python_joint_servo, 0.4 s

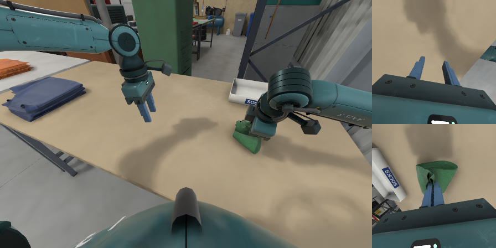R joints 86 55 -76 132 -111 103 7, 411 -224 74, 40 -18 -90, -82 37 -44, 3. L joints 124 33 -117 99 121 -75 -39, 452 121 108, -1 -10 -99, -100 10 0, 45. Torso joints 244. Base. Head 0 43. Camera 112 0 378, 73 0 -68, 0 -100 0
right.servo_j([1.504, 0.956, -1.335, 2.307, -1.936, 1.805, 0.121])
right.gripper.move(0.003)
left.servo_j([2.165, 0.571, -2.050, 1.735, 2.111, -1.301, -0.687])
left.gripper.move(0.045)
torso.move(0.244)
base.move(0.000, 0.000, 0.000)
head.move(0.001, 0.752)

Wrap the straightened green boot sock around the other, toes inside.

right.servo_j([1.449, 0.948, -1.403, 2.396, -2.106, 1.804, 0.210])
right.gripper.move(0.000)
head.move(-0.002, 0.752)
